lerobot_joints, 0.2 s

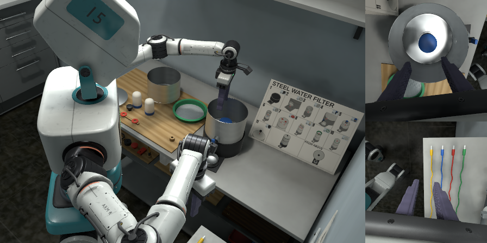R joints 129 63 -115 130 -70 88 -151, 332 -254 273, 0 0 -100, 54 -84 0, 32. L joints 90 34 -81 63 -94 99 -4, 588 276 236, 0 0 -100, -53 -85 0, 68. Torso joints 382. Base. Camera 170 -800 1119, 17 73 -66, 98 -18 5
{"right_j1.pos": 129.0, "right_j2.pos": 63.2, "right_j3.pos": -115.0, "right_j4.pos": 129.8, "right_j5.pos": -70.5, "right_j6.pos": 87.8, "right_j7.pos": -150.5, "right_grip.pos": 25, "left_j1.pos": 90.3, "left_j2.pos": 34.3, "left_j3.pos": -80.7, "left_j4.pos": 62.8, "left_j5.pos": -94.0, "left_j6.pos": 98.6, "left_j7.pos": -3.9, "left_grip.pos": 53, "t1.pos": 381.9, "forward.pos": 0.0, "left.pos": 0.0, "turn_left.pos": 0.0}

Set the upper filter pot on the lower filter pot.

{"right_j1.pos": 129.1, "right_j2.pos": 63.2, "right_j3.pos": -114.9, "right_j4.pos": 129.8, "right_j5.pos": -70.5, "right_j6.pos": 87.9, "right_j7.pos": -150.5, "right_grip.pos": 25, "left_j1.pos": 89.8, "left_j2.pos": 43.4, "left_j3.pos": -79.8, "left_j4.pos": 72.7, "left_j5.pos": -93.1, "left_j6.pos": 99.6, "left_j7.pos": -2.6, "left_grip.pos": 53, "t1.pos": 381.9, "forward.pos": 0.0, "left.pos": 0.0, "turn_left.pos": 0.0}
